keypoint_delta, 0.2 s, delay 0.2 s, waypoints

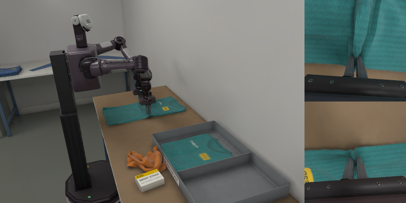R -67 806 1637, 2 100 1, -95 2 -31, 7. L -133 806 1840, 2 100 0, -95 2 -32, 5. Base. Camera 1645, -2 40 92, 100 5 0

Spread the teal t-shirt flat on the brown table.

R534464511491501496499500499 L533463511500501501491501498 B500500500
